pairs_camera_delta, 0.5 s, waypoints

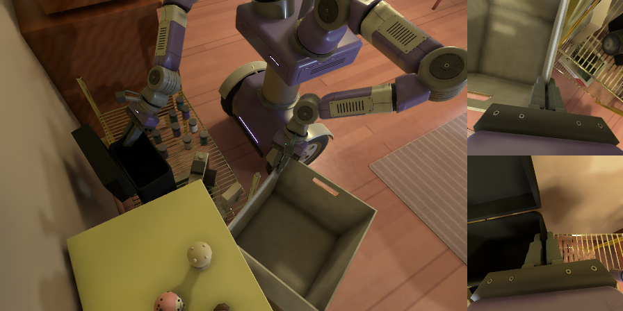R -329 -47 850, -60 73 32, -63 -68 38, 12. L 141 39 882, -27 75 61, -83 -50 25, 9. Camera 1287, 6 -53 -85

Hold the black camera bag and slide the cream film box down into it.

R: position x=+0 y=+0 z=+0 grip=-4 | L: position x=+3 y=+2 z=-1 rotation rx=+0.1 ry=-1.8 rz=-3.7 grip=-3
